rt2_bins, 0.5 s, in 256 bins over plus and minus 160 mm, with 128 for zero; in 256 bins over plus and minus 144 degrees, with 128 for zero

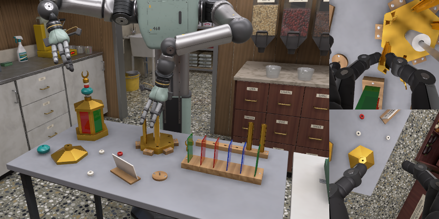R 521 -359 1243, 26 35 -90, 91 22 35, 53, tips 0 -36 145, 23 103 129, 0 35 147, -23 103 129. L 465 -30 1006, 4 -21 -98, -95 31 -11, 2, tips 0 9 144, 23 -79 145, 0 -11 146, -23 -78 146. Base. Camera 1613 141 1489, -93 -10 -36, -10 99 -2

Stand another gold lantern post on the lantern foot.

0 128 128 128 128 128 128 147 128 128 128 128 128 128 128 128 128 128 128 128 128 128 120 128 128 128 255 128 128 128 128 128 128 128 128 128 128 128 128 128 128 128
